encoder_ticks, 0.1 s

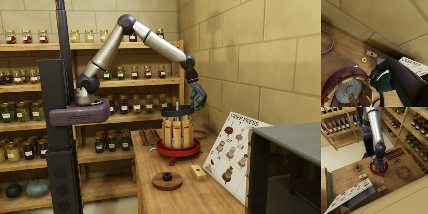R joints 6 37 -4 85 -5 41 11, 594 -87 264, -36 3 -93, 89 -29 -35, 0, tips 15 39 124, 24 53 125, 6 54 125, -10 43 56, -22 41 51. Torso joints 815. Base. Camera 199 -1204 515, 19 96 -20, 98 -20 -3
2113,2473,1999,3021,1987,2520,2168,0,15,39,124,24,53,125,6,54,125,-10,43,56,-22,41,51,815,0,0,2048

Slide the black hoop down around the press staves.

2114,2474,2000,3019,1987,2523,2167,0,16,49,121,23,49,123,6,50,123,-10,43,56,-21,41,51,815,0,0,2048
